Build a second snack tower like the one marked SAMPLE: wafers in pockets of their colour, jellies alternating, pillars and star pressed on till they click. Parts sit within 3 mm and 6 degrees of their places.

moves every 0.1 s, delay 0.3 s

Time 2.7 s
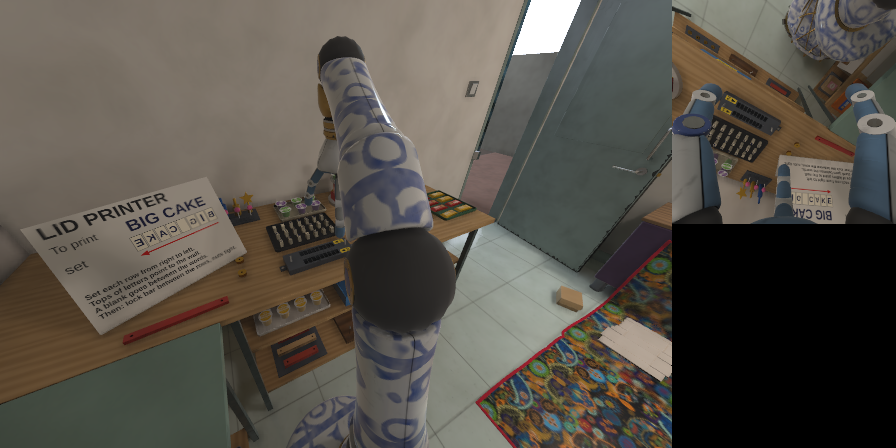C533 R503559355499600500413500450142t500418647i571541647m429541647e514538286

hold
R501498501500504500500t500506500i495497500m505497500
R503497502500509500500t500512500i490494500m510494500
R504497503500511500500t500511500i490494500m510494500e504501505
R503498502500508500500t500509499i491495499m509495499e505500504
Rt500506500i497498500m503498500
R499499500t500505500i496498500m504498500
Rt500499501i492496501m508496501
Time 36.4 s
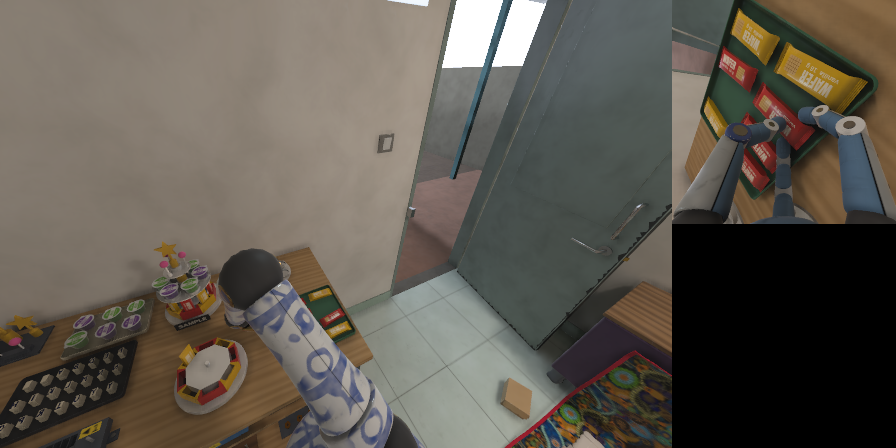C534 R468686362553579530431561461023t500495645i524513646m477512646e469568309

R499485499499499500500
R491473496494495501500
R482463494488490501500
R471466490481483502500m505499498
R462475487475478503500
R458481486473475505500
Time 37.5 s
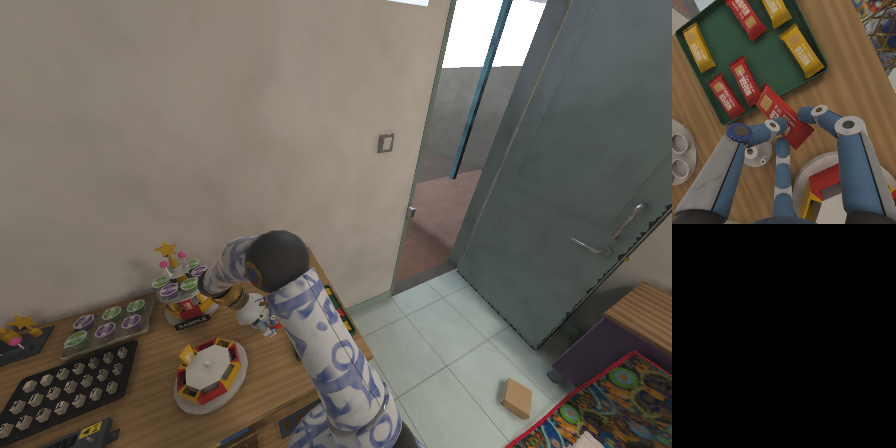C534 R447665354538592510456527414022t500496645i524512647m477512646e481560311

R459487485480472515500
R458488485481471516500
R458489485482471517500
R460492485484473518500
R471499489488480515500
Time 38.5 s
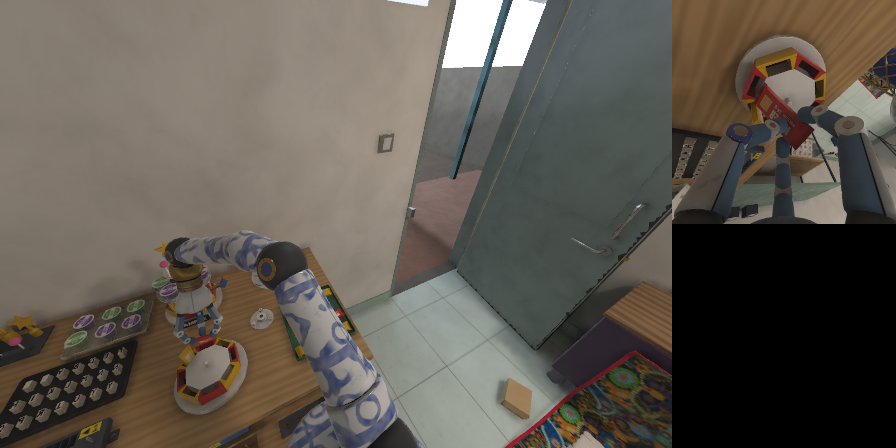C534 R405655340504594467552470420022t500496645i524512647m477512646e476578326

hold
hold
hold
R502500498
hold
hold
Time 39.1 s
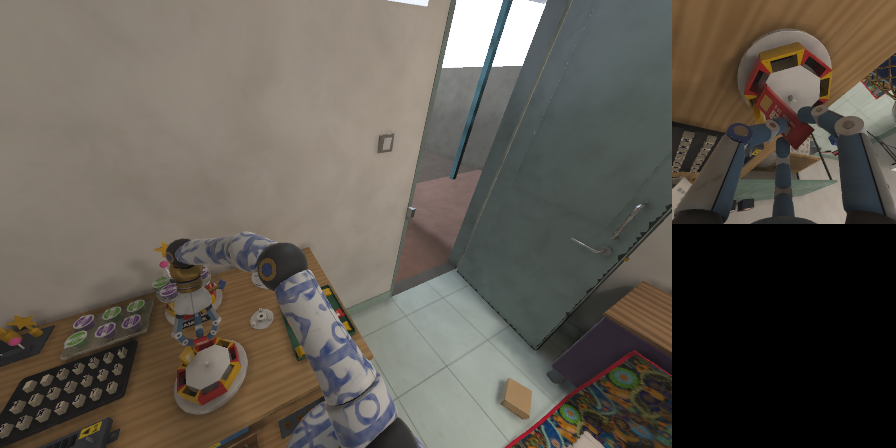C534 R404655340503594466553470421022t500496645i524512647m477512646e477579327

hold
R501508499500499499500
R500515499499499498500
R499515499499499498500
R500510500
R502506501
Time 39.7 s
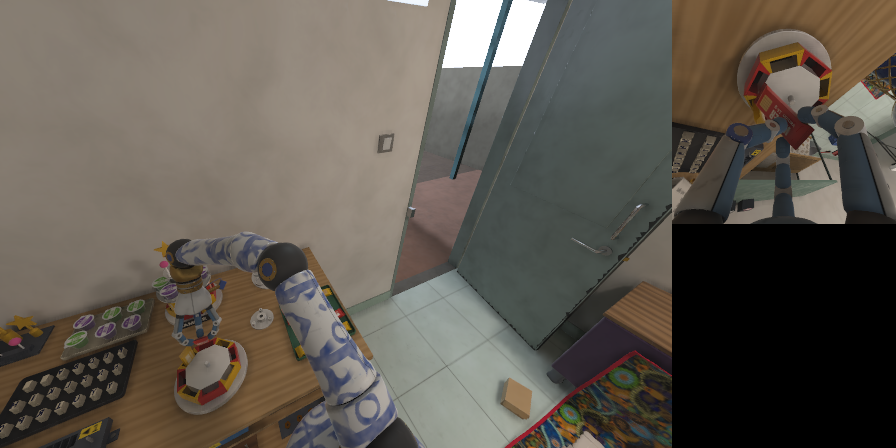C534 R404656340503594466554470421022t500496645i524512647m477512646e476579327

R502506501501500500500
R496509499506500495500
R490512497511501491500
R492509496514501496500
R499502496515500504500
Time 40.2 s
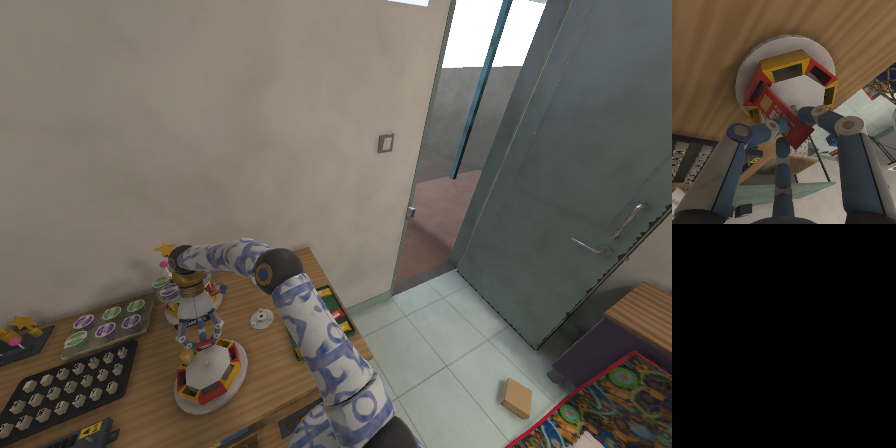C534 R403662341506594466554468422022t500496645i524512647m477512646e474583328

R503498497516500508500
R503499497515500508500
R503500496515500509500
R502499497513500508500
R499497502505500503500
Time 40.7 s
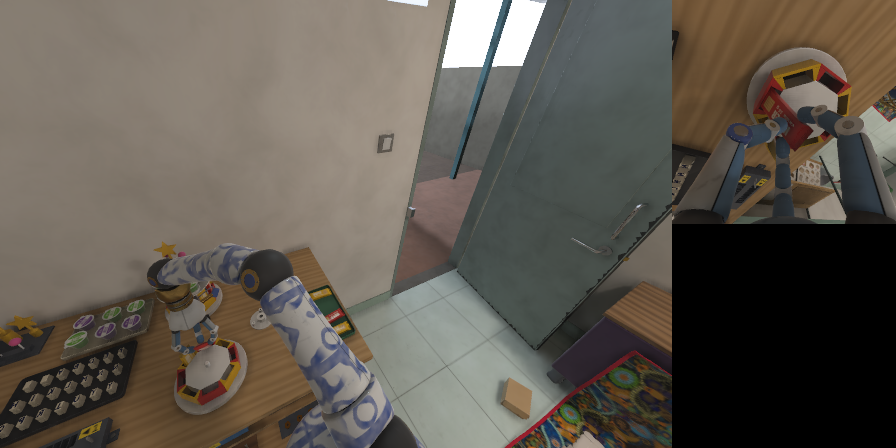C534 R400665340507599489552487415022t500496645i524512646m477511646e471577321

R496495507496500497500
R495493510491500495500
R495493510490500494500
R493496513488500493500
R492500514486500492500
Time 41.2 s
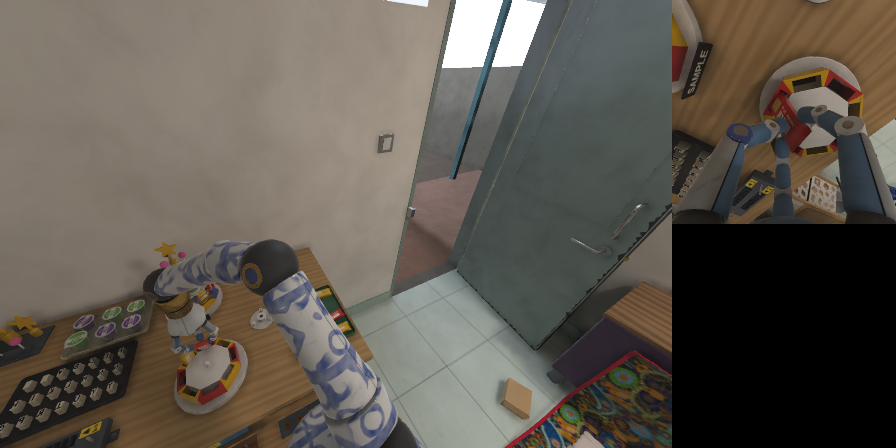C534 R400663342499600502552502415022t500496645i524512646m477511646e474570317

R496508509490500494500
R501514502496500498500
R503514498
R502513498
R502509498
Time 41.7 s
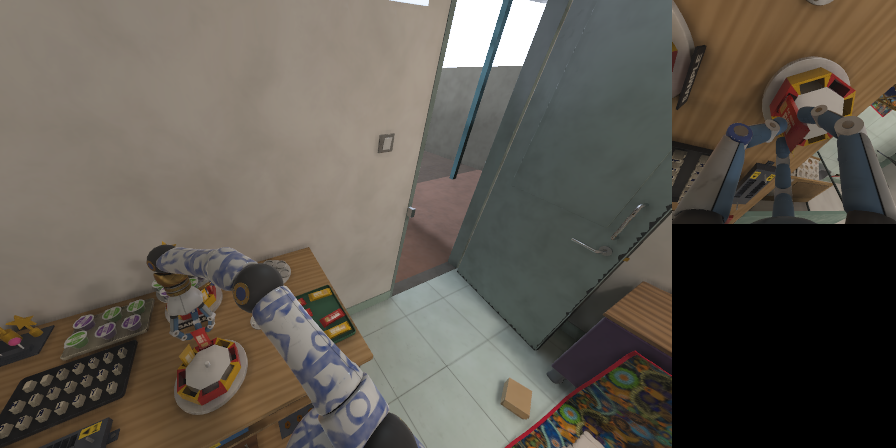C534 R396662348511598481551478417022t500496645i524512646m477511646e464590322

hold
hold
hold
hold
hold
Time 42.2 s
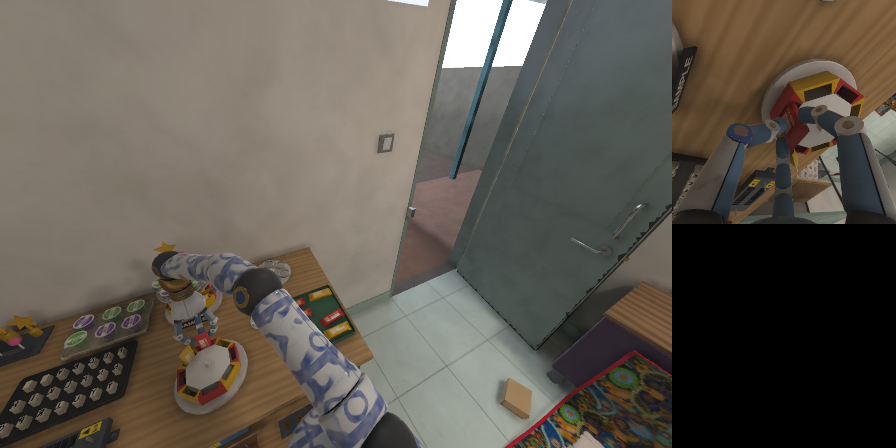C534 R396668348512597480551477417022t500496645i524512646m477511646e463593324

R501500498
hold
hold
hold
hold
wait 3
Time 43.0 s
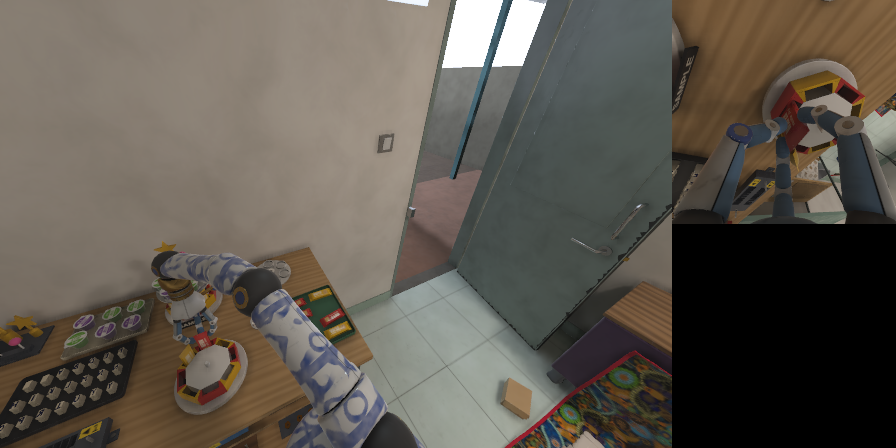C534 R396667348511597481551477417022t500496645i524512646m477511646e463593323

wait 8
R502500499502500501500
R502500499504500502500
R503502498
R503504497
R502503498
hold
hold
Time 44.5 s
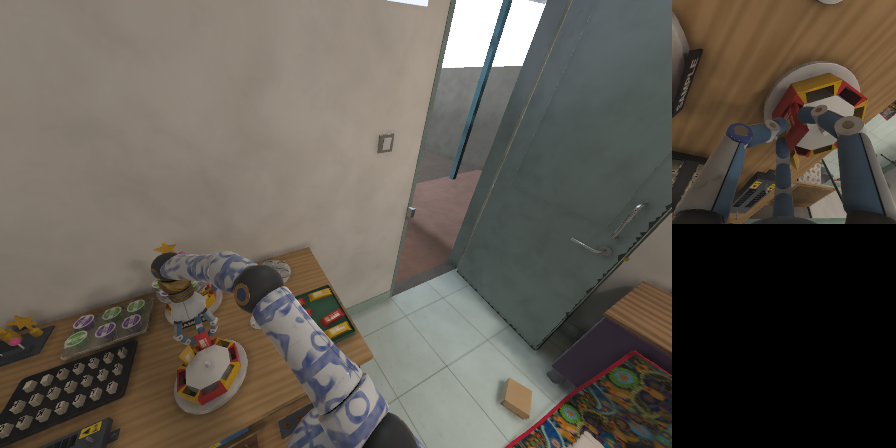C534 R396668349510598484551481416022t500496645i524512646m477511646e464590323

Rt500498501m503500500
Rt500489502i498501499m501501500
Rt500478502i501502500m498503501
Rt500478501i502503501m497503501
Rm498503501
Ri501501500
hold
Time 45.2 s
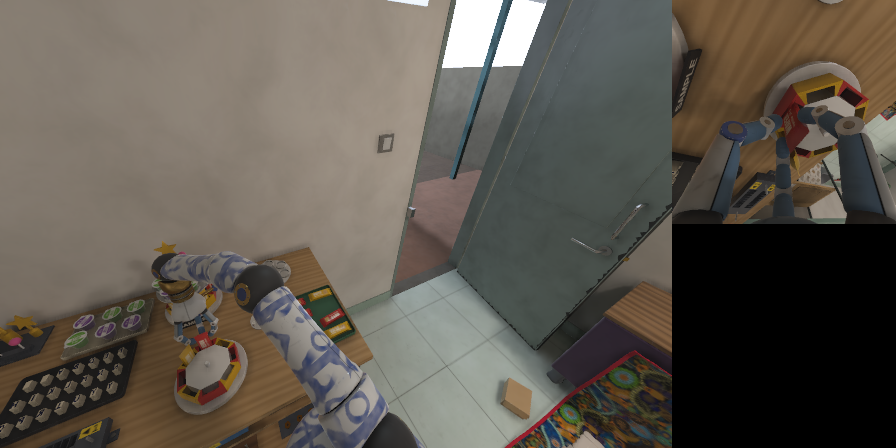C534 R396668349510598484551481416030t500485647i524513646m476512646e464590323

hold
hold
hold
R500499501
R499497503
R500491504
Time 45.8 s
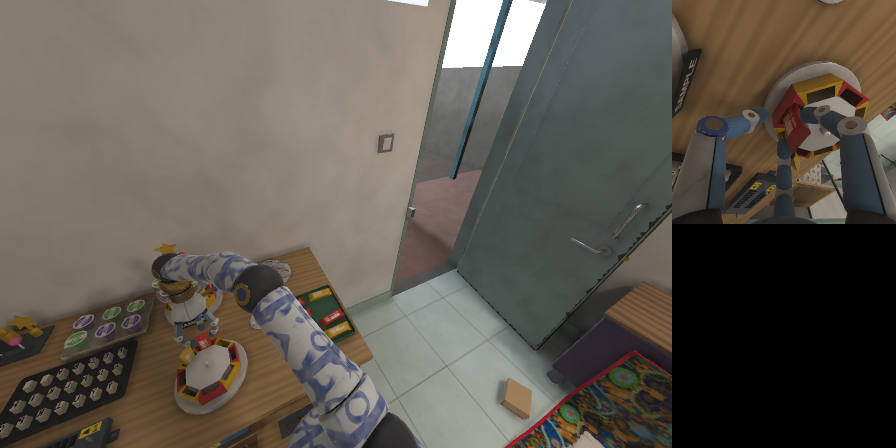C534 R396668349510598484551481416043t500470647i526515647m474515647e464590323

R503484504501502499500
R511480506504507497500
R521480507507513494500
R532487509510519492500
R539498511512523491500
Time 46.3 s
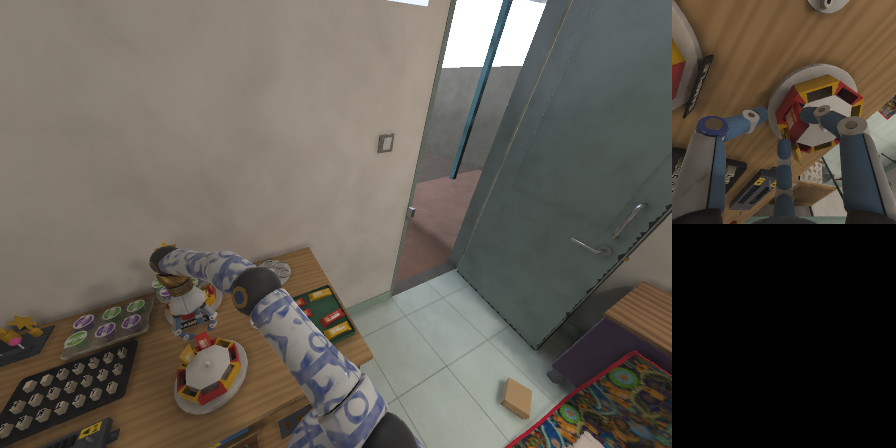C534 R396663351510598485549482415043t500470647i526515647m474515647e463592323

R543507513514526490500
R545511513516528490500
R546513513518529491500
R547514514519528492500
R547514514520527493500
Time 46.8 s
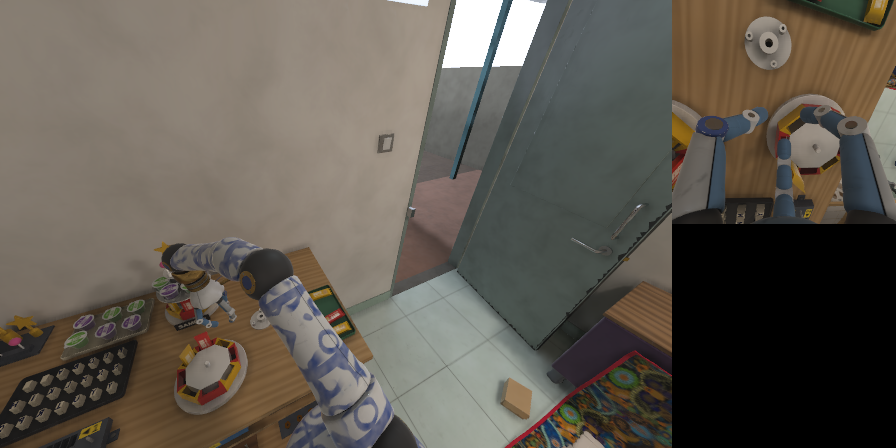C534 R415661359523597499508497400043t500470647i526515647m474515647e470578321

R547514514522527494500
R546514514523527495500
R546515514523526496500
R546517514524525497500
R543519513523523499500
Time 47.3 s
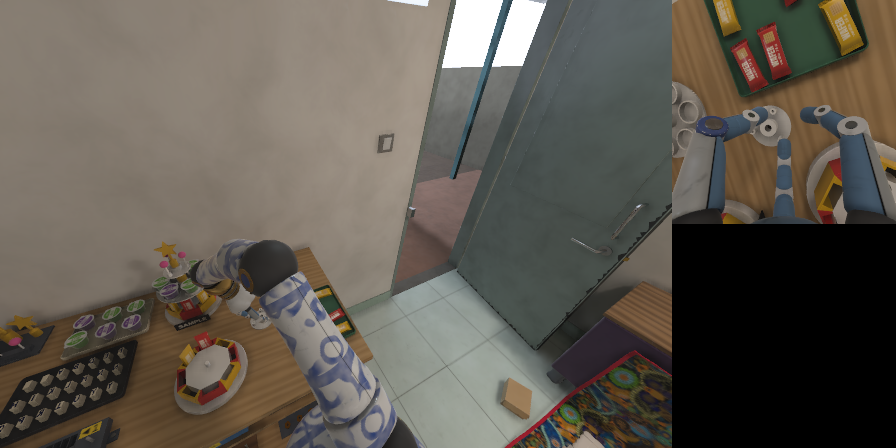C534 R440668367539590518459534416043t500470647i526515647m474515647e474568316

R531518508517516499500
R518515504510509499500
R508509501505503500500
hold
hold
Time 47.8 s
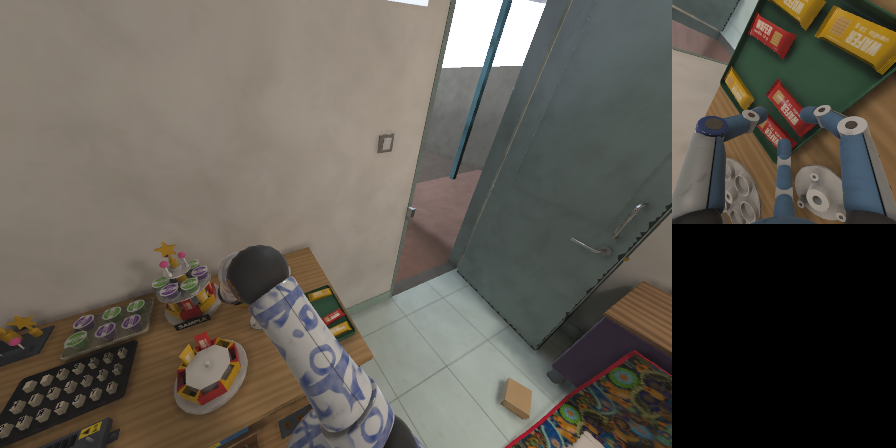C534 R461677374552580531434560455044t500470647i526515647m474515647e471568312

hold
R501509500500501500500
R501517500500502500500
R501517500
R501513499
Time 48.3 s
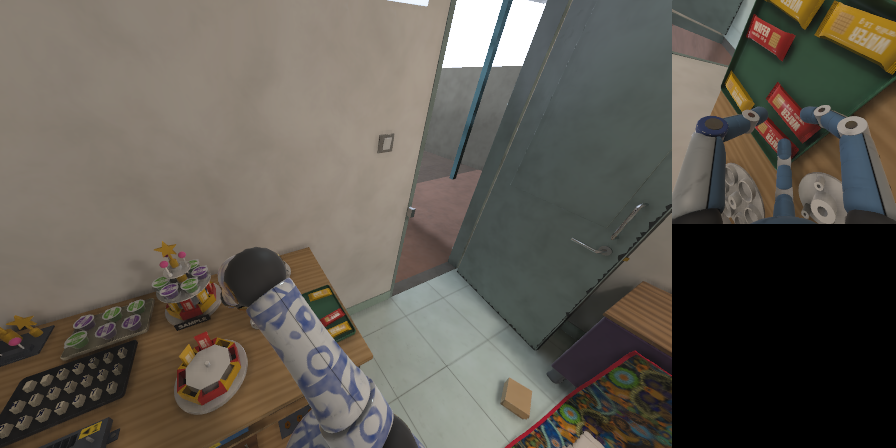C534 R462679375552579533433561458044t500470647i526515647m474515647e470569312

R501507498500500500500
R501502497
R502501496m500501500
R502501496m500502500
hold
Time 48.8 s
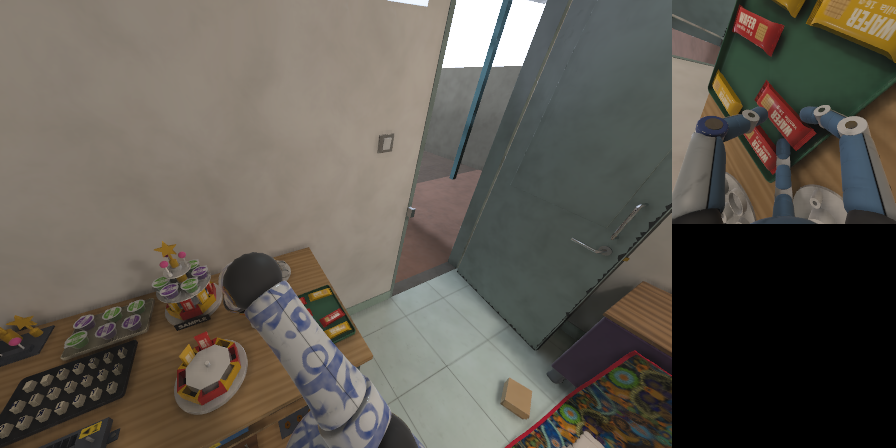C534 R462685375553579532433561459043t500470647i526515646m474514647e467574314

R501501499m500503500
Ri501501501
Rt500503500i499499501m503501500
Rt500505500i496498500m505499500
Rt500505500
Rt500505500i499501500m500501500
Rt500505500
Rt500505500
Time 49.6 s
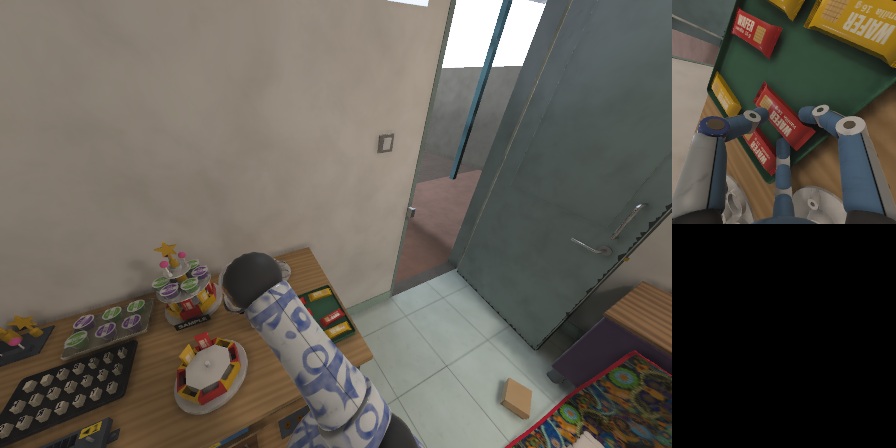C534 R463686374553579531432561459039t500473647i525513647m475513647e467574314

Rt500505500
Rt500505500
Rt500505500
Rt500505500
Rt500505500
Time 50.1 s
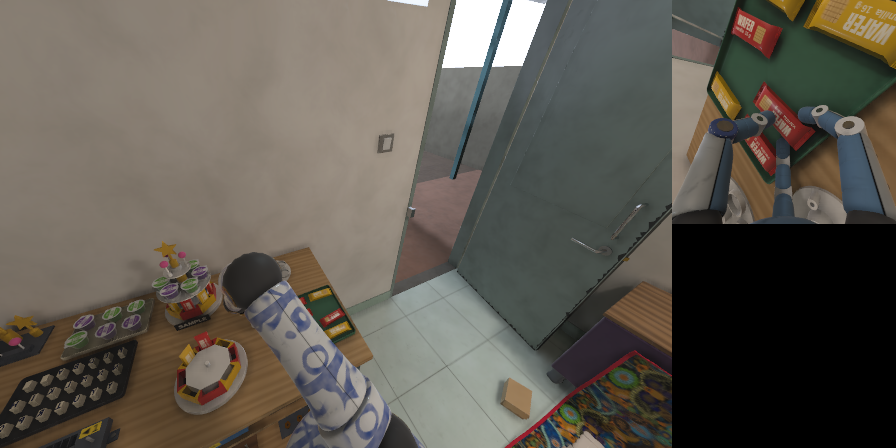C534 R463686374553579532433561459034t500481647i524513647m475513647e467574314

Rt500505500
Rt500505500
Rt500506500
Rt500506500
Rt500502499i496498499m504499499
